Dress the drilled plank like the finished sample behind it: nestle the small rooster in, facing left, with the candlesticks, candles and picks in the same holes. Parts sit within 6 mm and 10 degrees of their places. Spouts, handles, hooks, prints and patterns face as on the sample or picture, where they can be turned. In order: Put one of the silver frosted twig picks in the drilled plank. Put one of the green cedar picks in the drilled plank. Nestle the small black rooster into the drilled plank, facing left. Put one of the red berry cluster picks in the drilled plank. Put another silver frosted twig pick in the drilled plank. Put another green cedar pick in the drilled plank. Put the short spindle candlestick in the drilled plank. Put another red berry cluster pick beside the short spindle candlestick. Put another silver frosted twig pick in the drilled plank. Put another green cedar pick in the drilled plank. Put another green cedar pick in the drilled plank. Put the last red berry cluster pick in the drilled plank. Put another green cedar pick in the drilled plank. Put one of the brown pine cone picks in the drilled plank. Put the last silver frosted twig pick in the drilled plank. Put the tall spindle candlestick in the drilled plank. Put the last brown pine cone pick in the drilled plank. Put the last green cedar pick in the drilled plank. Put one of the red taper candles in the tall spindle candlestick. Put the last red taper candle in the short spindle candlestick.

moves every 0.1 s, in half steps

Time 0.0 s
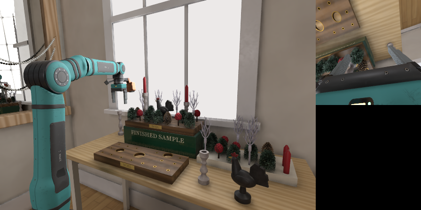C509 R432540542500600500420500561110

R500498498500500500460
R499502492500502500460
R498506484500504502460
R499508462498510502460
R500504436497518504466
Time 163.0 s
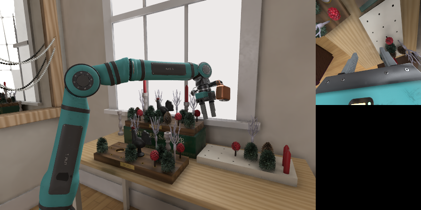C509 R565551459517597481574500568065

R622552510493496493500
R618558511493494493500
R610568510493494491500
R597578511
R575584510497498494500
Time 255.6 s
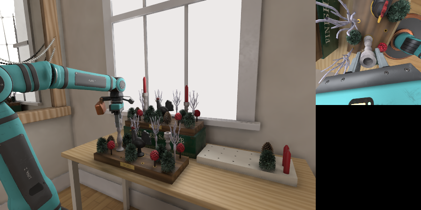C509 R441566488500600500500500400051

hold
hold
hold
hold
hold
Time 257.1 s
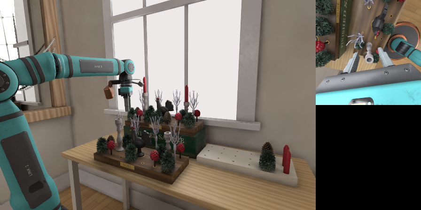C509 R459542485502600500500500400056

R632476477499500492500
R634484477499500492500
R634492477499500492500
R634498477499500492500
R632502477499500490500
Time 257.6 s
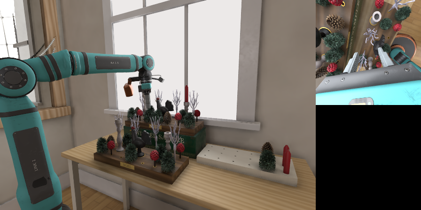C509 R488539481507600500501500400056

R634504477499500490500
R634508477499500490500
R634510477499500492500
R632514477501500492500
R632516477501500492500
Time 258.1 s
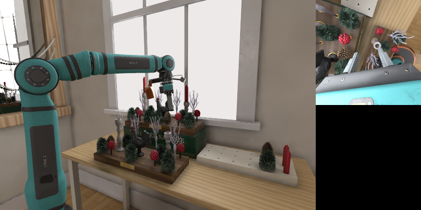C509 R518541476512599500501500400056

R632516479499502490500
R632518479499502490500
R632520481499500490500
R630522479499500492500
R630524479499500492500
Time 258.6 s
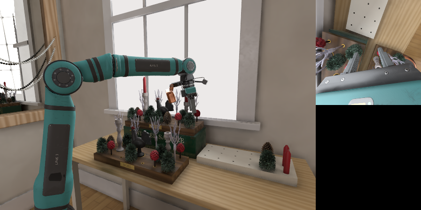C509 R547545472518598500500500400056

R630526479499500492500
R630528479499500492500
R628528480499500492500
R628530480501500490500
R626530480501500490500
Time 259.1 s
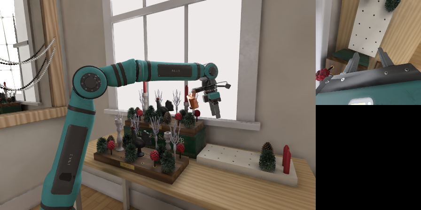C509 R576552468523597500500500400056

R626532480501500492500
R626534480499500492500
R626538480499500492500
R624540480499500492500
R622542480499500492500
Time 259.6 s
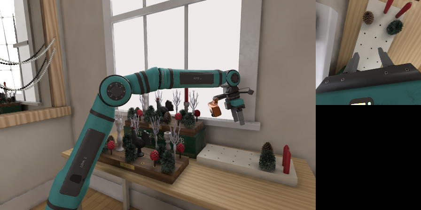C509 R605560464528596500500500400056

R619546481499500492500
R617550483501500492500
R613556483501500492500
R597558484
R576558488499500494500
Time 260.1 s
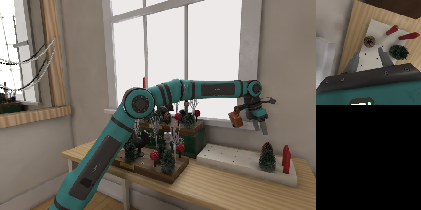C509 R631572460532595501500500400056

R548546490
R525534493
R510516497
hold
hold
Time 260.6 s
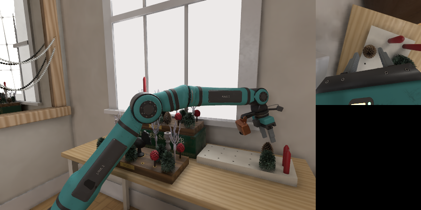C509 R638580459534594500500500400056

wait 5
R496496499
R494494501
hold
hold
hold
hold
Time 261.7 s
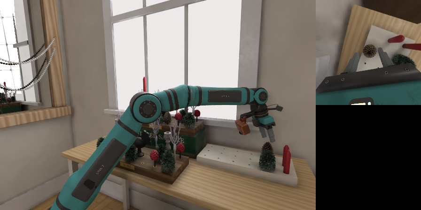C509 R638580459534594500500500400056

R496506499500500500505
R496518499
R496538499
R498552500
R498558500
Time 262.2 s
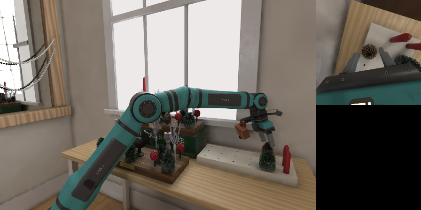C509 R637587459534594500500500400061

R498552500
R496540499
R496528499
R496514499
hold
